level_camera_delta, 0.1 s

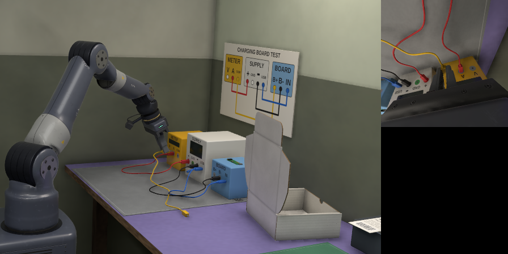R -68 481 2047, 38 90 20, -47 0 88, 11. Base. Camera 1369, 1 19 98, 100 -6 0

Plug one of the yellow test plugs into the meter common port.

R508517510500500500489 B500500500
